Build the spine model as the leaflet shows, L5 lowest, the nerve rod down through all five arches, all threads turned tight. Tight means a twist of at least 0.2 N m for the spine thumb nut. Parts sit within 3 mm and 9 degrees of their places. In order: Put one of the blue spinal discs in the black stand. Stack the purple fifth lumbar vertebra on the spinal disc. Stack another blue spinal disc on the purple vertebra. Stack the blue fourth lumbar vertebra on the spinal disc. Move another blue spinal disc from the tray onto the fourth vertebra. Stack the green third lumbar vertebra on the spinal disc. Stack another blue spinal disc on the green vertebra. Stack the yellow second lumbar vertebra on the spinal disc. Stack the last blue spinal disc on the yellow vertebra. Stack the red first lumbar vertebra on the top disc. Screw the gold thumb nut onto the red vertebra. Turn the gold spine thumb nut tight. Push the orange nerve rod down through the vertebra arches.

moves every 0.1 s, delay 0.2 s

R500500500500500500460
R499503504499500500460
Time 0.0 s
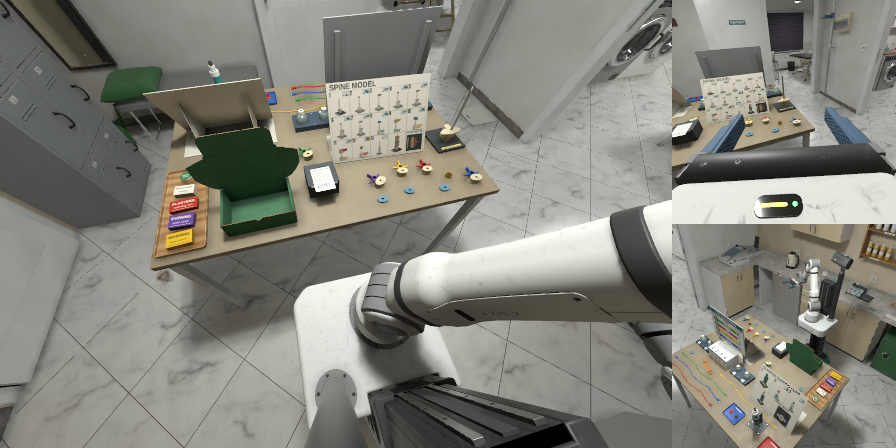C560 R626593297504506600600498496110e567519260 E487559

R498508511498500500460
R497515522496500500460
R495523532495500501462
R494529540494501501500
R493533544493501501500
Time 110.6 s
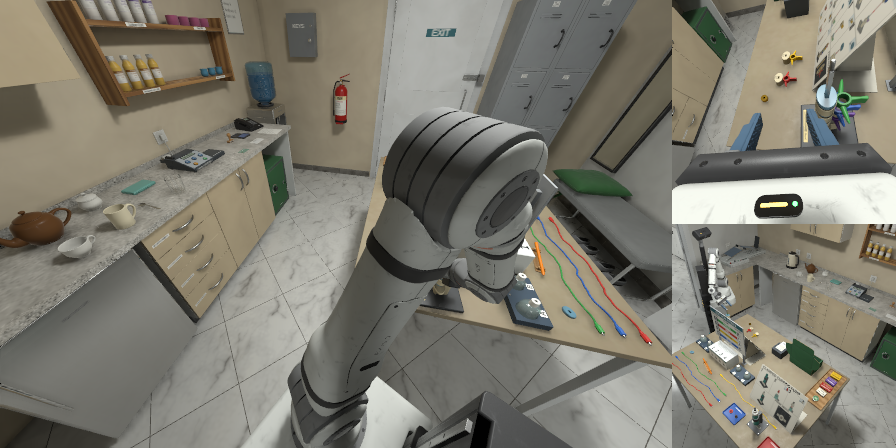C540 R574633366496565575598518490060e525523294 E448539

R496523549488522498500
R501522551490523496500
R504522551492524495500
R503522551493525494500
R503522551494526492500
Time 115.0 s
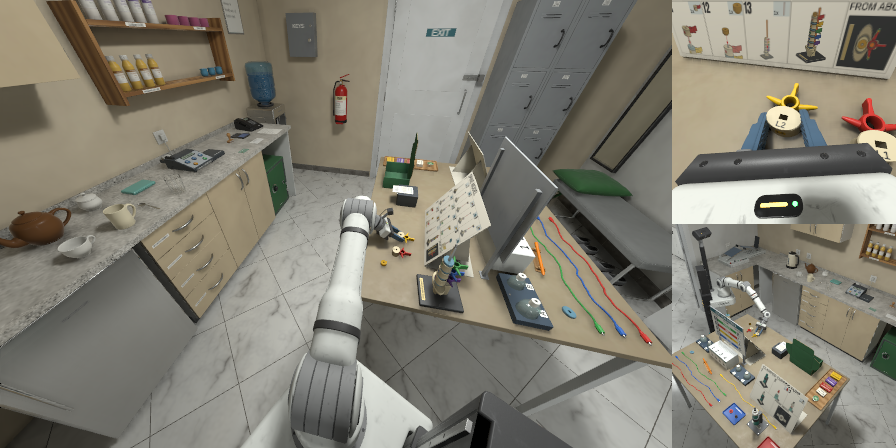C540 R580683448583556500500501400041e516596374 E448539

hold
R500490500
R500479499
R501465494
R503458486500499500500
R506454474500498500500
R509456463500497500500
R510458458
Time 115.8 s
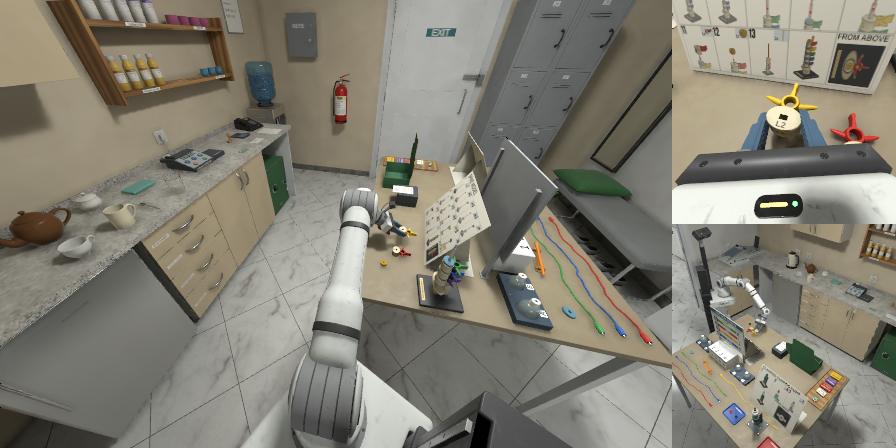C540 R581671446583556501501501400041e516585371 E448539

R510460457499497500500
R510460456499497500500
R511460455500497500500
R511460456500498500500
R510461456500497500500
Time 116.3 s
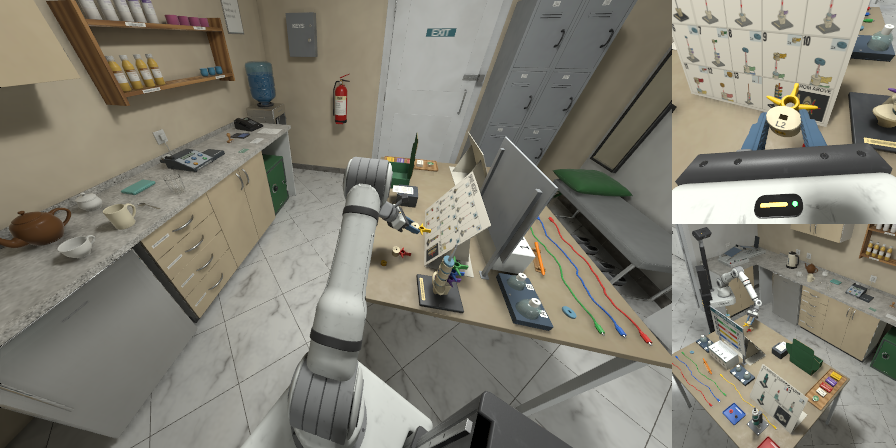C540 R585650426583556506506501400041e518557355 E448539

R510460456500497500500
R510460456500497500500
R511460456499498500500
R510461456499497500500
R510460456500497500500
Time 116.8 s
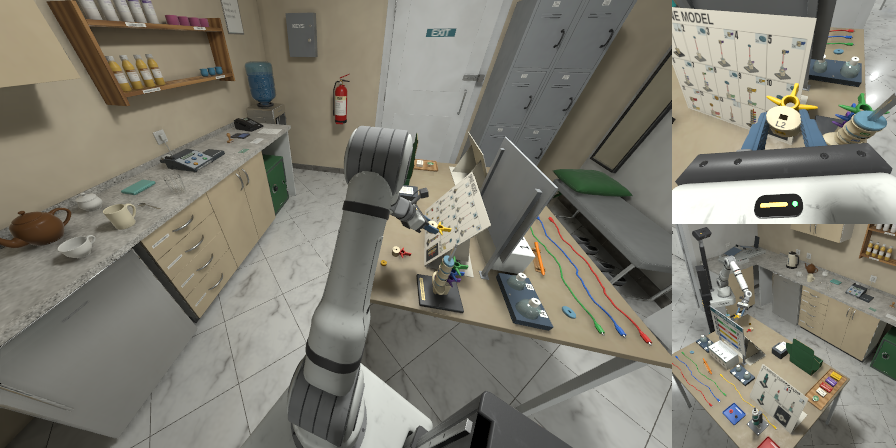C540 R590632406582556510511501401041e517536332 E448539

R510461456500497500500
R510463460500498500500
R508467464500498500500
R506475473500498500500
R504484482
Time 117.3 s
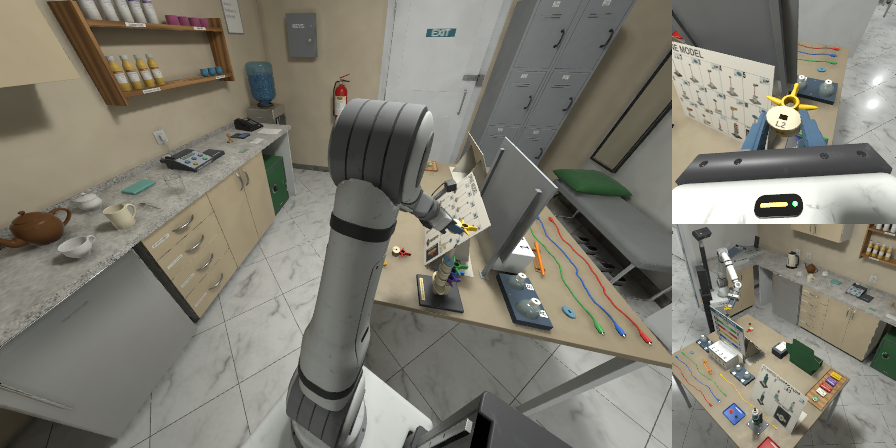C540 R596611382581556515517501402041e512523307 E448539

R503492492
hold
hold
hold
R498508500
